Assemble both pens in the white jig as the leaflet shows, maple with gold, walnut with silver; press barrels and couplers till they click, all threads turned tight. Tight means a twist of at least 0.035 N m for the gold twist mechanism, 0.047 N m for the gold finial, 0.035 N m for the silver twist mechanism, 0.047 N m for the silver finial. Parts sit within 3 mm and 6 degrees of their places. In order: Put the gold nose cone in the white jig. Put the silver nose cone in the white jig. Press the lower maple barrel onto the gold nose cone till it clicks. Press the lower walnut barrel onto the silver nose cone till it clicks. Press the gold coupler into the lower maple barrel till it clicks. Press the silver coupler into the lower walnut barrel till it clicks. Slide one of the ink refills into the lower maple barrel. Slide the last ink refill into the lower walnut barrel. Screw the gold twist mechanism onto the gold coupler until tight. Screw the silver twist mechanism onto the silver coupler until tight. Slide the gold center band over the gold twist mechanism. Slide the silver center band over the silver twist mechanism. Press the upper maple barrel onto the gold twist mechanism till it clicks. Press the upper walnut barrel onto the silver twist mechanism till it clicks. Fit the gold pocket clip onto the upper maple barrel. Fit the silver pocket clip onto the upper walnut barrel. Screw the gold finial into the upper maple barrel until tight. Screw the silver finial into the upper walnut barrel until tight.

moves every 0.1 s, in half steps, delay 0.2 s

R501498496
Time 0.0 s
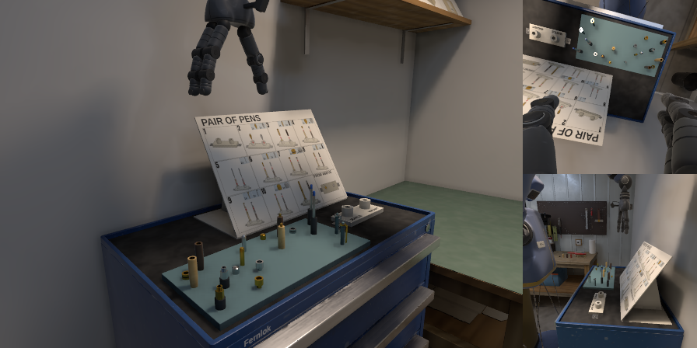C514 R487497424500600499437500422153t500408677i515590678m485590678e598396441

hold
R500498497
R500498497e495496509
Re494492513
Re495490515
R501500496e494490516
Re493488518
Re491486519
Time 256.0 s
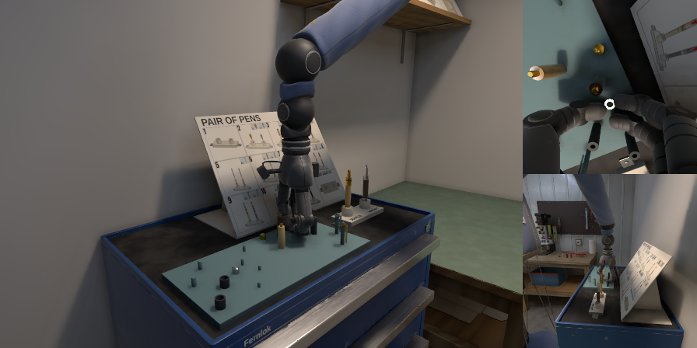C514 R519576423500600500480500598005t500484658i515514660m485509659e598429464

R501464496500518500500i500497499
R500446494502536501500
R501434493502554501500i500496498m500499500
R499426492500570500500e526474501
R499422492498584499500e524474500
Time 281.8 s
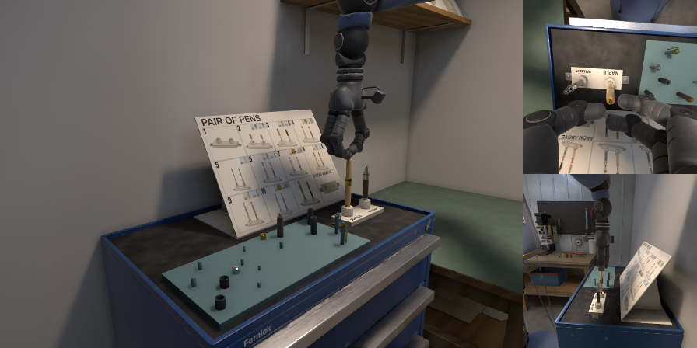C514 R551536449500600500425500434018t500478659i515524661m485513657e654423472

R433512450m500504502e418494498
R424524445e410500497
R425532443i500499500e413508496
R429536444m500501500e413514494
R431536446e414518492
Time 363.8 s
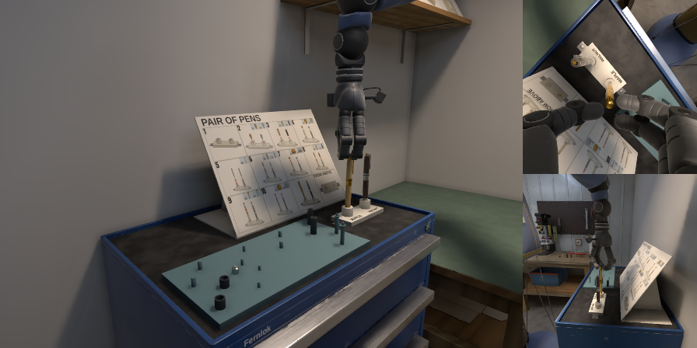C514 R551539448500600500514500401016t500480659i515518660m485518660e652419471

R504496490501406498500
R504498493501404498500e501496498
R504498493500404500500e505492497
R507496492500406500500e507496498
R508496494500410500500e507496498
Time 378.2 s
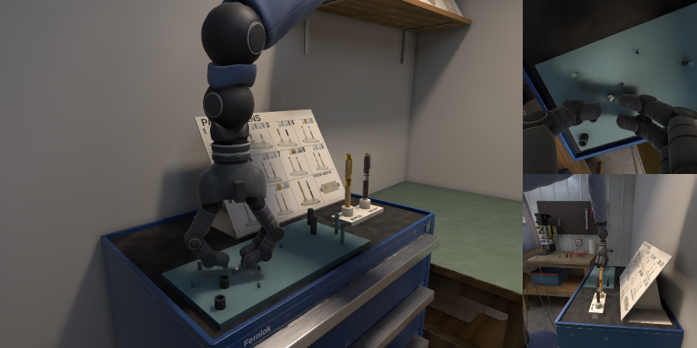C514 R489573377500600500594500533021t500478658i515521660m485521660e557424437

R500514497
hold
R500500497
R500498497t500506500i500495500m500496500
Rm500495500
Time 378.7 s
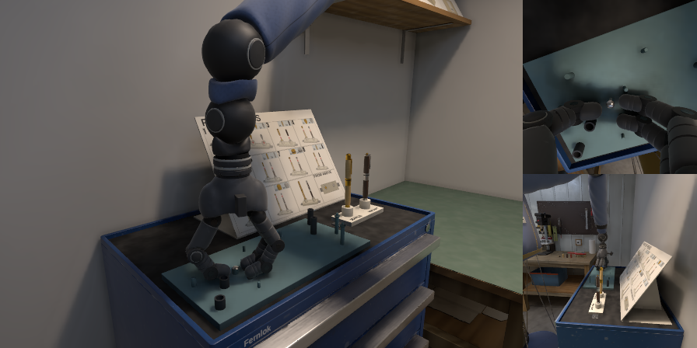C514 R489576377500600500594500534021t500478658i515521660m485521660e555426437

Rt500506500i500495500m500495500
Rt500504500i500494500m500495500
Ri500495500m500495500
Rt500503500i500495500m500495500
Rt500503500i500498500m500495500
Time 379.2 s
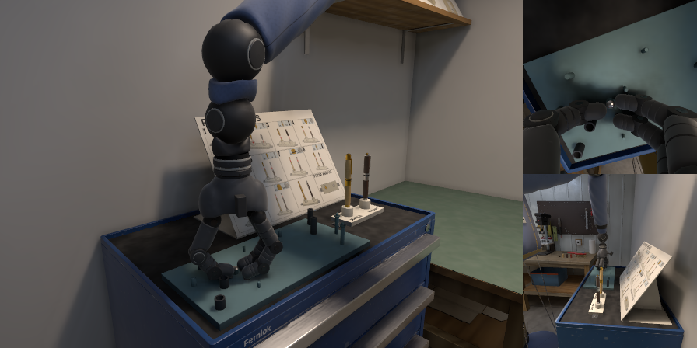C514 R489576377500600500594500534007t500485659i515514661m485514660e555426437

Rt500498500i500500499m500495500
Rt500500499i500498499m500500499
Rt500502498i500496498m500500499
Rt500504498m500499499
hold
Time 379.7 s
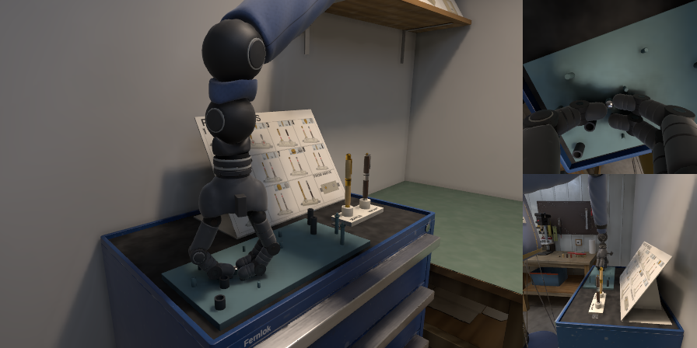C514 R489576377500600500594500534004t500485658i515513660m485510659e555426437

Rt500504498
Ri500496498
hold
R501496498i500495498
R501482498
R506466500500496500500e510478501
R515454507501492498500e522464505
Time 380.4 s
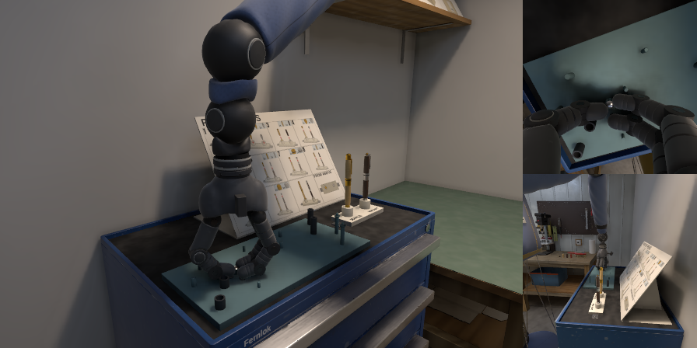C514 R489576378500600500594500534003t500486659i515513661m485508659e556425437

R526448519501490498500e535460514
R540446537500484500500e554456526
R552448550498480499500
R563452559498476499500
R567458563501474498500
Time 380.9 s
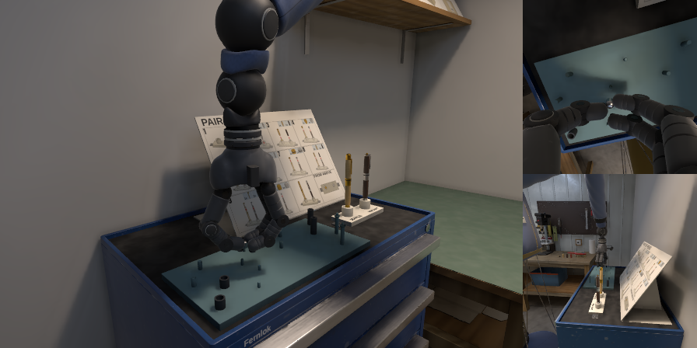C514 R496563384499600501590500544003t500486659i515513661m485508659e569413442

R569462564501472498500e586462535
R569462564500468497500e590466533
R570462566500466497500e593470533
R570464566501466498500e596474530
R572464567501466498500e598476527
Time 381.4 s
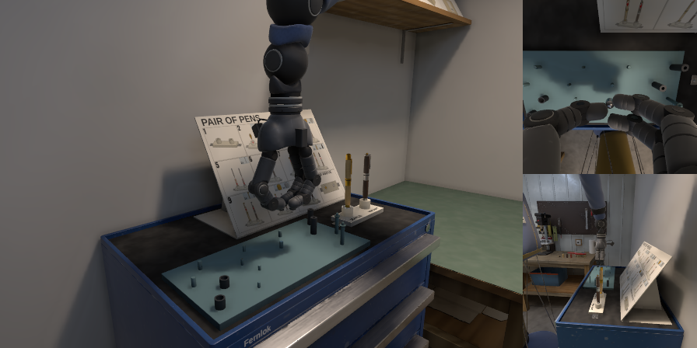C514 R515552403499600500574501567003t500486659i515513661m485508659e594403452

R570464569501466498500e599478522
R569462567501466498500e598480518
R567462566500466497500e598484516
R570462566500468497500e600488512
R570464566501468498500e600490510
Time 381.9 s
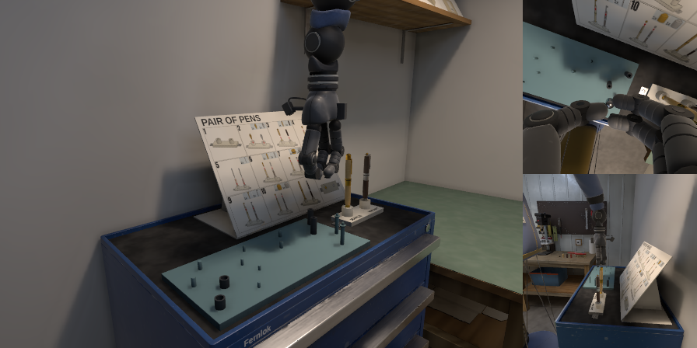C514 R533543421499600500551500586003t500486659i515513661m485508659e618397458

R567464566501470498500e595494506
R566464565501472498500e599514511
R564464563501474498500e605550525
R563466565501478498500e609578533
R563474565503482497500e597580528
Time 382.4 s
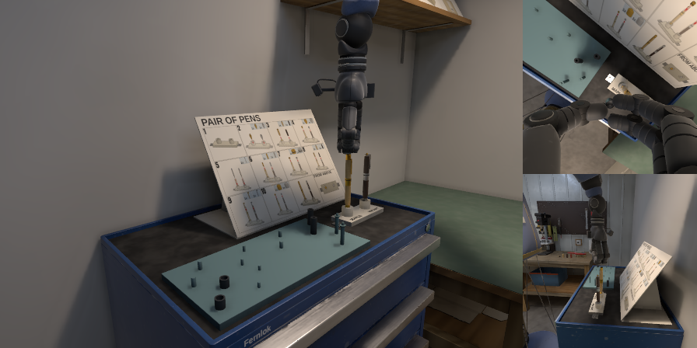C514 R554533442499600500521501598003t500486659i515513661m485508659e654399462

R562482559503484497500
R550494549503490497500
R540508537
R524520524
R512524510501500498500
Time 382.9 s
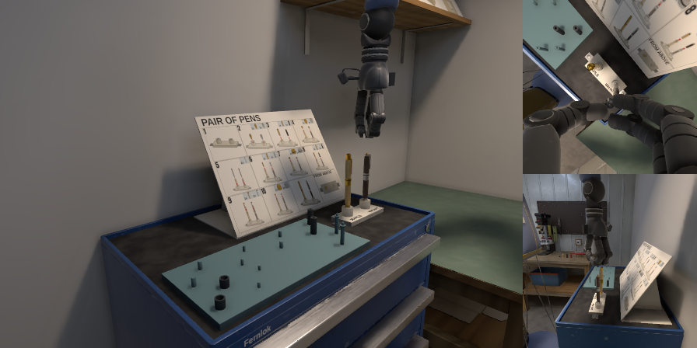C514 R570529459499600500506500600003t500486659i515513661m485508659e675413465

R503516503
R501504498
hold
hold
hold
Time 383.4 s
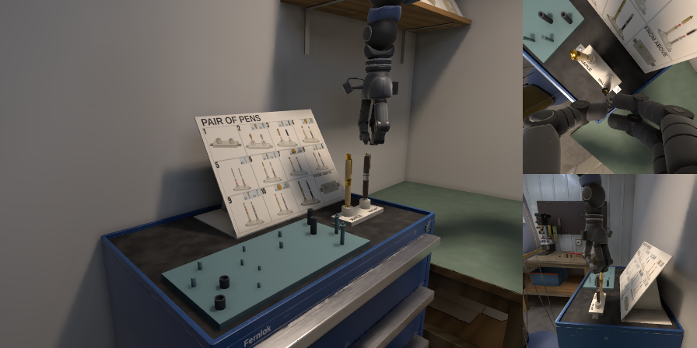C514 R572533462500600500506500600003t500486659i515513661m485508659e676416466

hold
R498500496
R497504495
R497504495
R495504493
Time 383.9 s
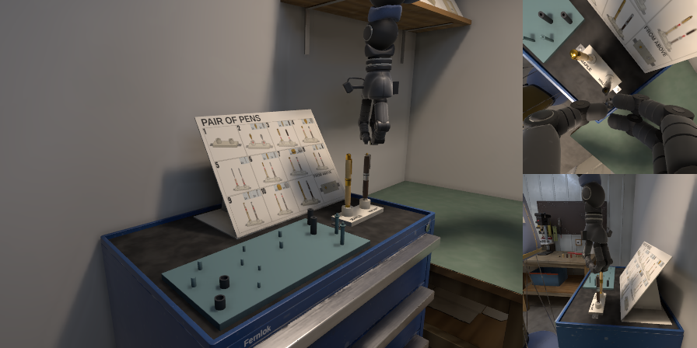C514 R572533462500600500506500600003t500486659i515513661m485508659e676416466

R494504492
R494506492
R494506492
R495506490
R498506493
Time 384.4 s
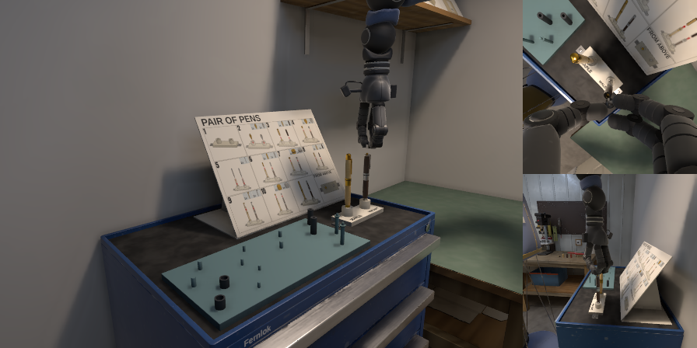C514 R571536461500600500506500600003t500486659i515513661m485508659e673416467

R498506496e502520507
Re506526508
R500500497
hold
R501498496
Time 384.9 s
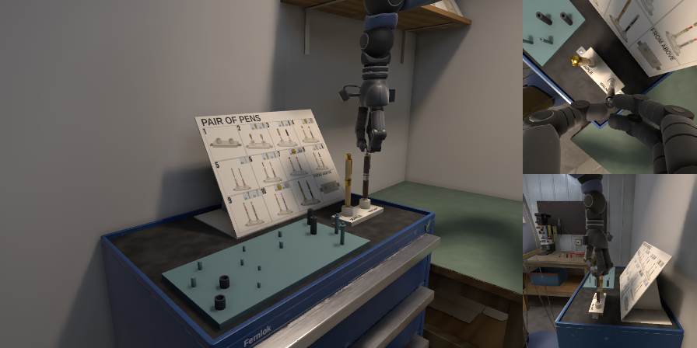C514 R570538460500600500506500600003t500486659i515513661m485508659e673419468

R501500496
hold
hold
R500500497
hold
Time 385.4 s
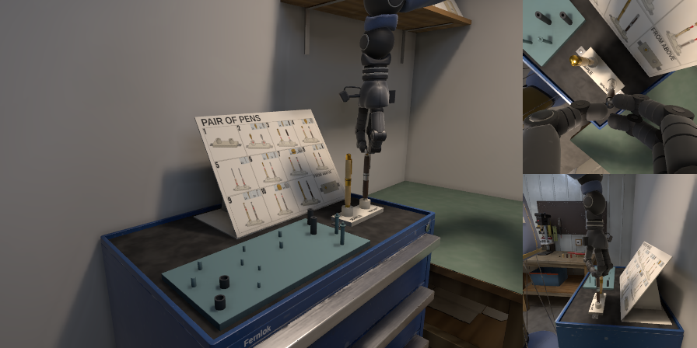C514 R570539460500600500506500600003t500486659i515513661m485508659e673419468

hold
hold
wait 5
R500498494500526500500
R501498493500556500500
R501498493500574500500e503512503
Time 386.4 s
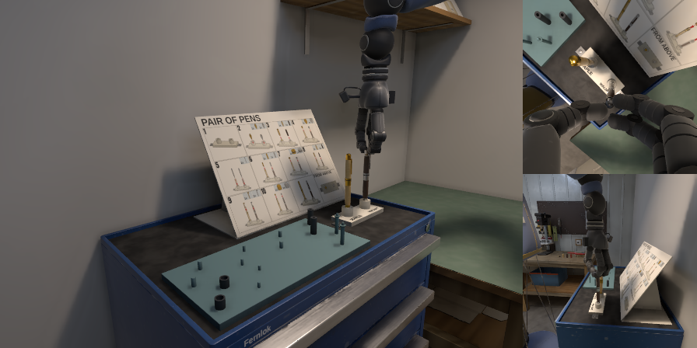C514 R570539460500600500509500600003t500486659i515513661m485508659e673420468

R501498493500586500500
R498498493500592500500e502510504
R497498495500592500500
R497498495500594500500e500510503
R497498497500594500500
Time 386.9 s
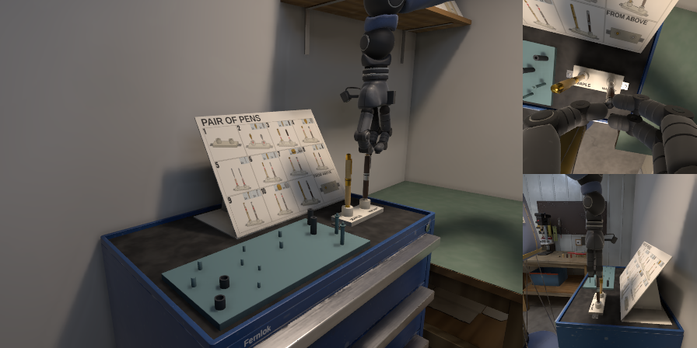C514 R570539459500600500576500564003t500486659i515513661m485508659e672422469

R497498497500592500500e502514504
R494498498502592501500
R494498498502592501500e497508503
R494498498500594500500
R494498500500592500500e497508503
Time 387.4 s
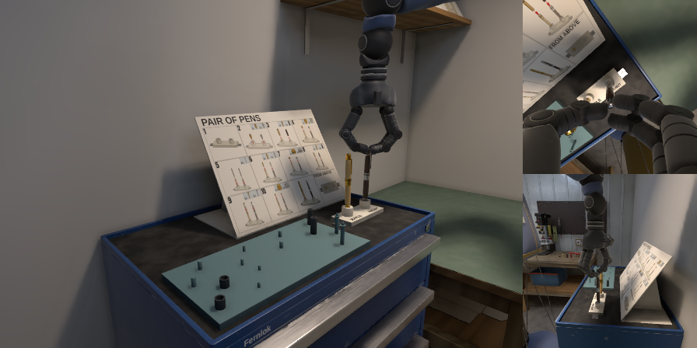C514 R568539459500600500599500489002t500486658i515513661m485508659e672424470

R494498500500592500500
R494498500500594500500e500510503
R496498502500594500500
R497498503502594501500e503512503
R499498504502592501500
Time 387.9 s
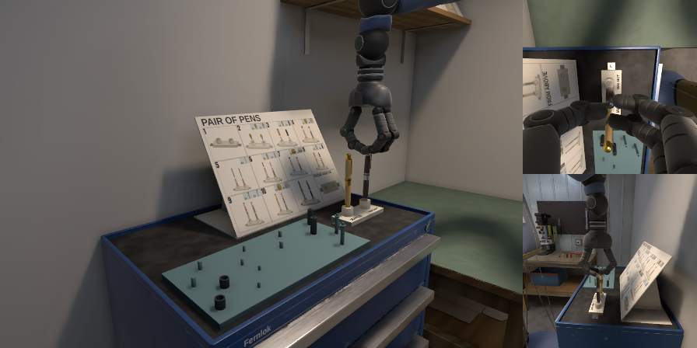C514 R567539460500600500545500411002t500486658i515513661m485508659e670425470

R500498503500592500500e505512504
R500498503500592500500
R502498504500592500500e509510502
R503498503500594500500
R504498501502592501500e510512501
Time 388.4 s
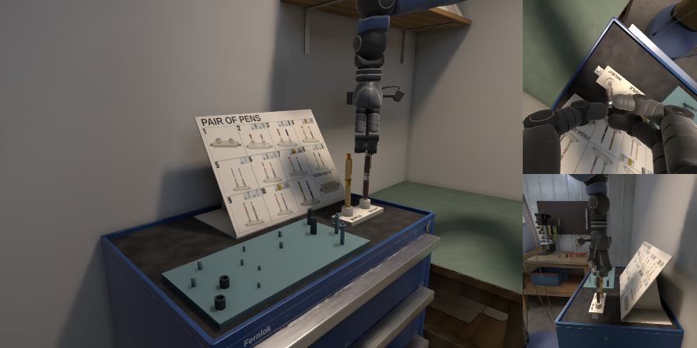C514 R567539462500600500458500409002t500486658i515513661m485508659e671427471

R504498501502592501500
R506498500500594500500e511512502
R506498500500594500500
R507498498500592500500e514514502
R508498497500592500500
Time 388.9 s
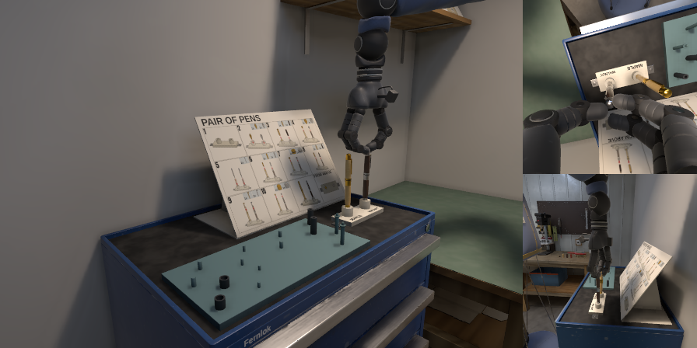C514 R568539463500600500403500476002t500486658i515513661m485508659e673430471

R507498495502594501500e513510500
R507498495502594501500e511508499
R505498494500588500500t500503499i500494497e510510501
R504498493500576500500e507508501
R504498493500558500500t500502500i500496498
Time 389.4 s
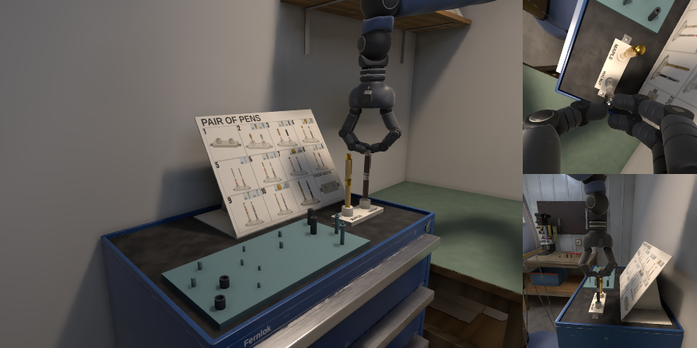C514 R570539463500600500421500561002t500486658i515513661m485508659e675432471

R502498494500530500500t500501500i500499500
Rt500499500i500501500m500501500
Rt500497499i500503500m500503500
R500498497t500496500i500504500m500504500
Rt500494500i500506500m500508500
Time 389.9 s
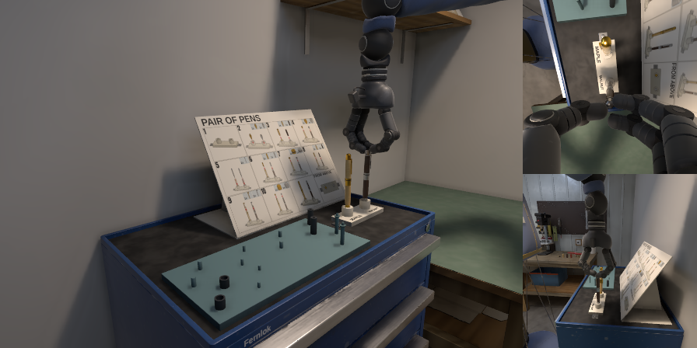C514 R570539462500600500447500585003t500485659i515513661m485508659e675432471

Rt500497500i500504499
Rm500506501
hold
Ri500499500
R500496497500492500500
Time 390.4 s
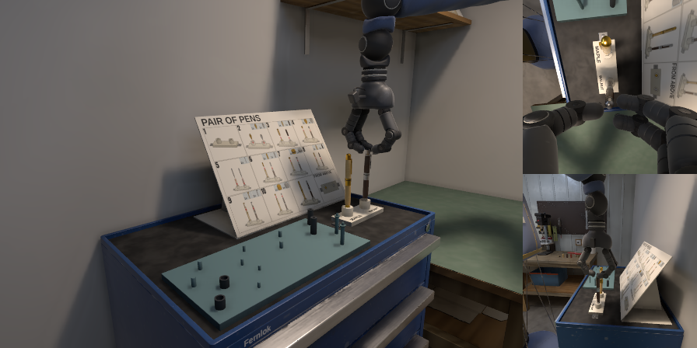C514 R570539462500600500446500584015t500480658i515519660m485516659e675432471

R498498499500468500500
R497498500500444500500
R497496500500424500500e498496499
R496496499500412500500
R494496498500406500500e497496500
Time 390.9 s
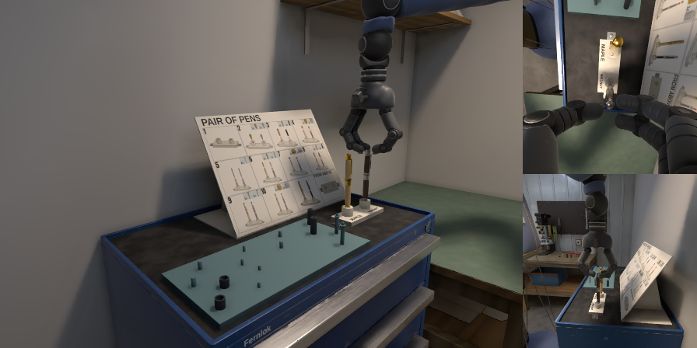C514 R570539463500600500423500564015t500480658i515518660m485518660e675432471

R494498498500406500500
R493496496502406501500e496494499
R493496496502406501500e491492498
R494496495501406498500e494494500
R497498492501406498500e494496500
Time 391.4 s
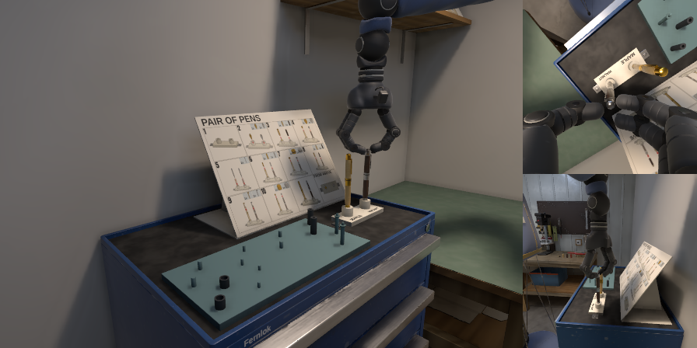C514 R568539463500600500402500479015t500480658i515518660m485518660e673429471

R495498490500406500500e496494499
R495496490500406500500e496494499
R497496492500406500500e496496499
R498496490500406500500e500498500
R501498490500406500500
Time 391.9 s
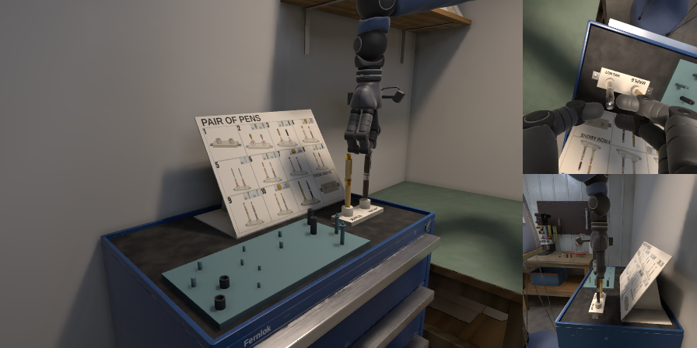C514 R567539462500600500457500410015t500480658i515518660m485518660e671427471

R501498490500406500500e501498498
R502496491500406500500e503494497
R504496490500408500500e504496498
R504498490500408500500e506500500
R505496491500406500500e504500498
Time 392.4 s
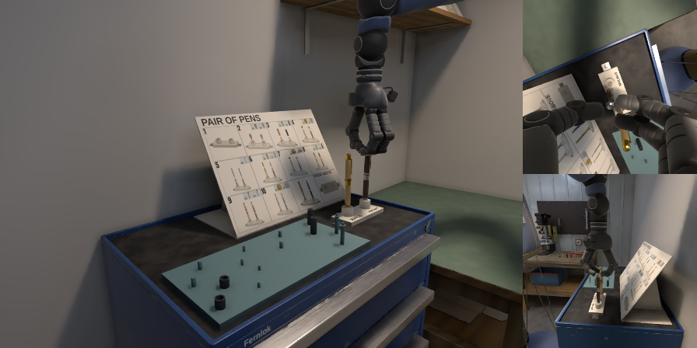C514 R567539460500600500545500411015t500480658i515518660m485518660e671425470

R507496492500406500500e507498498
R505496494500406500500e507498498
R507498495500406500500e507500498
R508498497500408500500e510500498
R507496498502410501500e510500498
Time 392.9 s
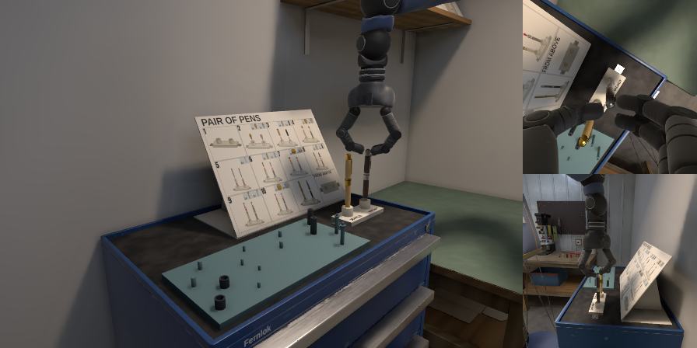C514 R568539459500600500598500481015t500480658i515518660m485518660e672423470

R507496498502410501500
R507498498501408498500
R506498500501410498500e504496498
R503496503500410500500
R503496503500410500500e507498498
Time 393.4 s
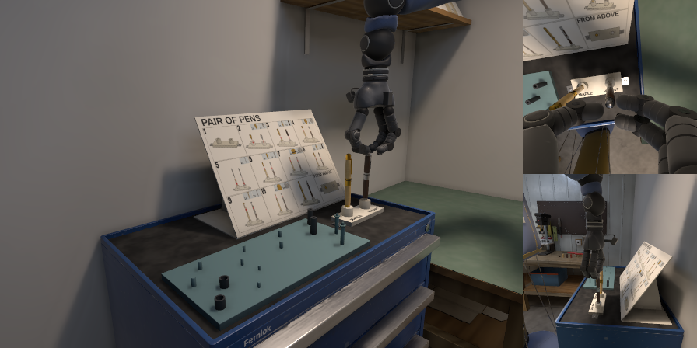C514 R570539459500600500583500556015t500480658i515518660m485518660e673423469

R503498503500412500500
R502496501500422500500
R502496501500438500500e500496497
R500496500500468500500
hold
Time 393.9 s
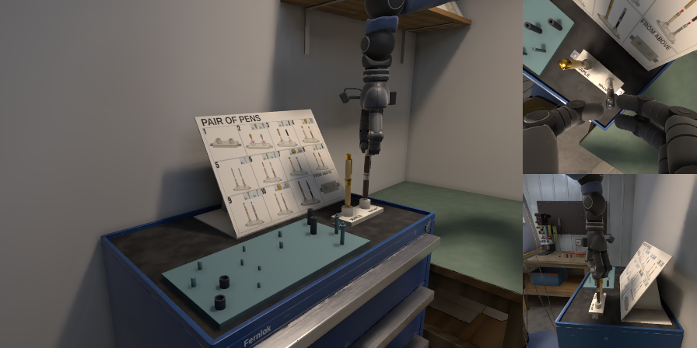C514 R571539461500600500508500600015t500480658i515518660m485518660e674420468

hold
hold
R500498494t500504500i500496500m500496500
Rt500505500i500495500m500495500
Ri500495500
R500496497t500504500i500495500m500495500
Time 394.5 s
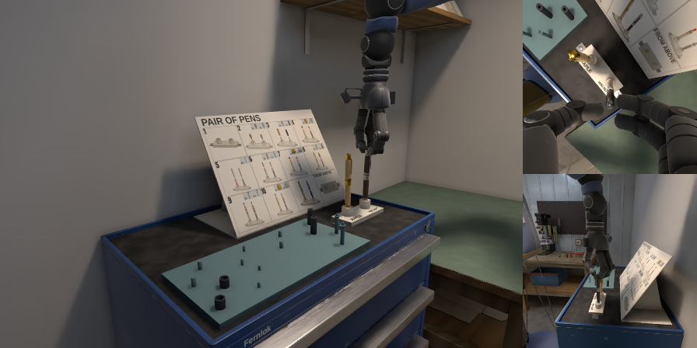C514 R571539461500600500500500600012t500482658i515516660m485516660e674420468

Rt500499500i500499500m500495500
Rm500495500
Rt500499500i500499499m500499500
Rt500503499i500498499
Rt500505498i500496498m500500499
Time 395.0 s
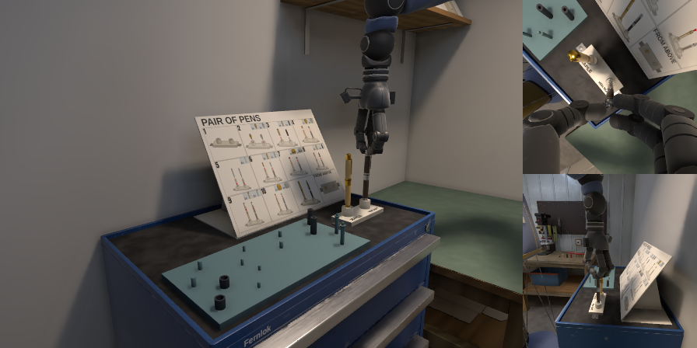C514 R571539461500600500500500600005t500483659i515513660m485509660e674420468

hold
R500498497501504498500m500498499
R500496494501526498500
R499496492500552500500
R499498492500572500500i500495499
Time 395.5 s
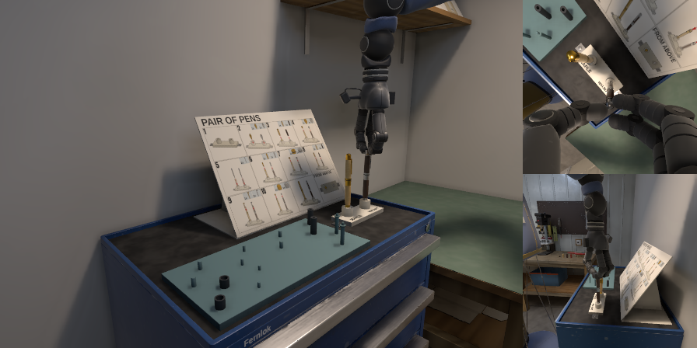C514 R570539461500600500509500600003t500486658i515513660m485508659e673420468

R499498492502584501500e503510503
R498498493502588501500
R497496492500590500500e500510503
R495498493500590500500e497508503
R494498495500590500500e499510504
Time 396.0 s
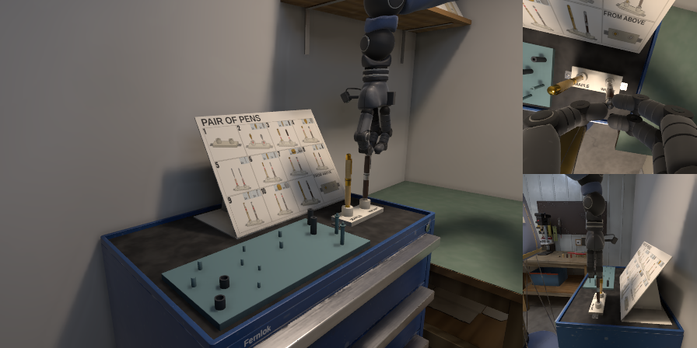C514 R570539460500600500577500564002t500486658i515512661m485508659e673422469

R494498495500592500500e499510504
R495498496500590500500e500510503
R494498498502592501500
R494498498502594501500e499512504
R496498499500594500500
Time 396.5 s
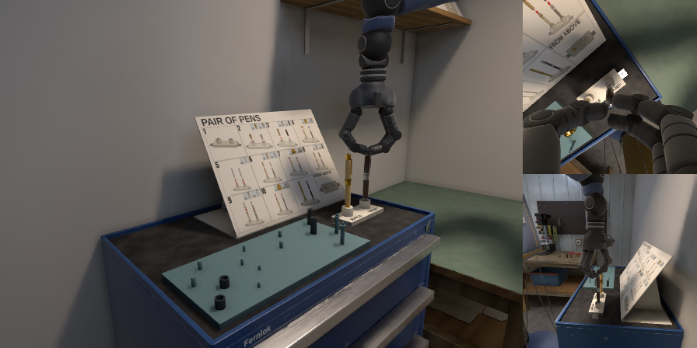C514 R568539459500600500598500481002t500486658i515512661m485508659e672424470

R496498499500594500500e497510503
R494498500500594500500
R496496502500594500500e500510503
R499496502500594500500
R499498502502594501500e506510502
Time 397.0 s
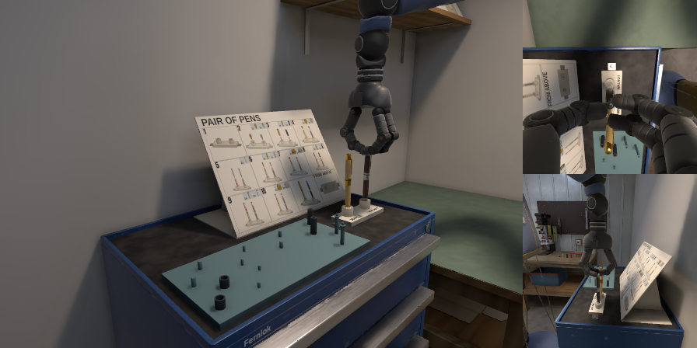C514 R567539460500600500545500411002t500485658i515512661m485508659e671425470

R500498503502594501500
R500498503500594500500e507514504
R500498503500594500500
R503498503500594500500e504508501
R504498501500594500500
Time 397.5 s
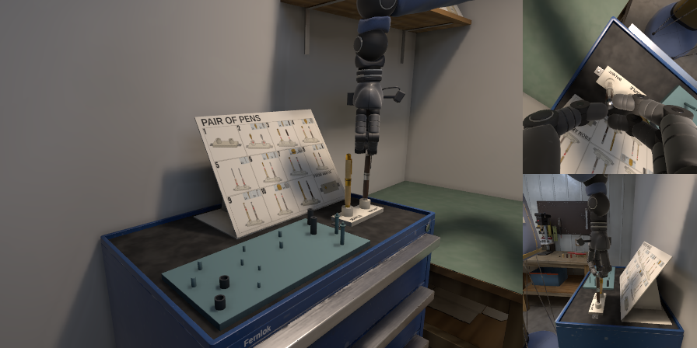C514 R567539462500600500457500410002t500485658i515512661m485508659e671428471

R504496501500594500500
R506498500502594501500e510512501
R507498498502594501500
R505496497500594500500t500503499i500495497
R505498497500594500500e511512502
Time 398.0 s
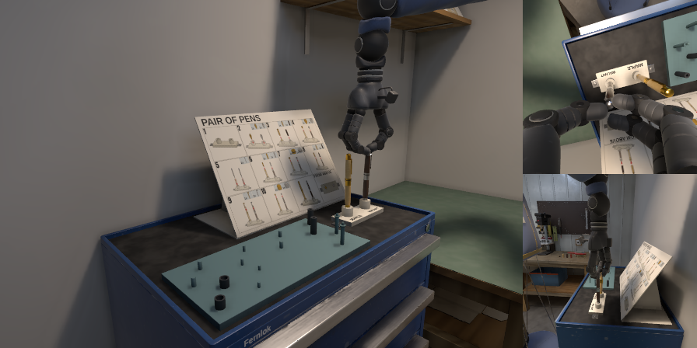C514 R568539463500600501402500478002t500485658i515512661m485508659e673430471

R505498497500594500500
R505498494500594500500e510508501
R507498492502592501500e511506499
R505498494502582501500e513510500
R502498494500566500500i500496498e509512502
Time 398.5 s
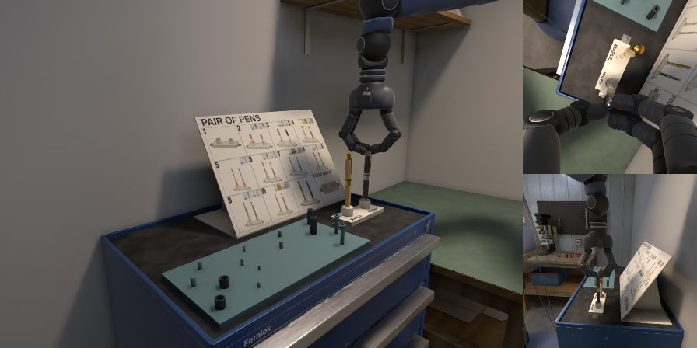C514 R570540463500600500422500563002t500485658i515512661m485508659e675432471

R502498494500538500500t500501500i500499499
Rt500499500i500501500m500501500
R500496497500502500500t500498500i500502500m500502500
Rt500496500i500503500m500504500
Rt500495500i500504500m500505500
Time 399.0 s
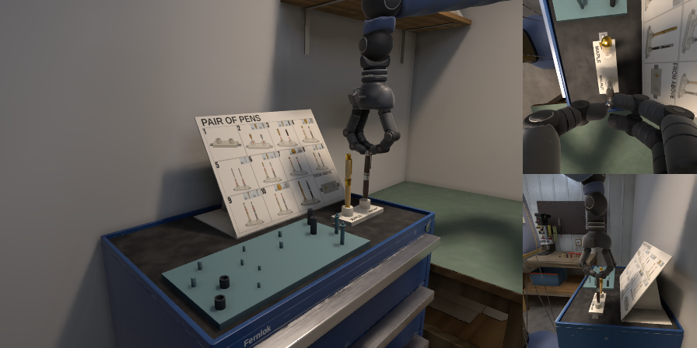C514 R570540462500600500447500585003t500485659i515513661m485508659e675433471

R501498496t500495500i500505500m500508501
Rt500498500i500503500
Rm500505501
Rt500501500
R500496497500496500500i500500499
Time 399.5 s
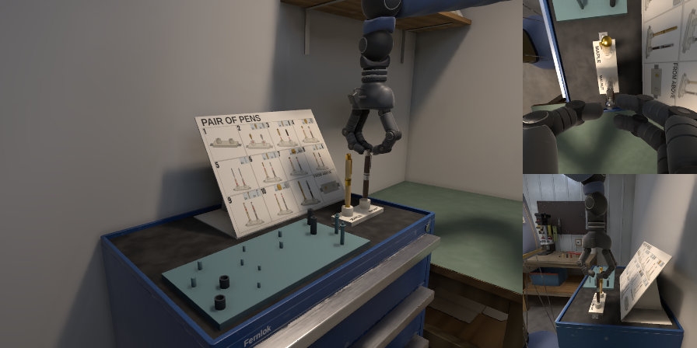C514 R570540462500600500447500585016t500480659i515518661m485517660e675433471

R498496499500476500500
R497496500500450500500
R496498499500428500500e500498500
R496498499500414500500
R494496500500408500500e496492499
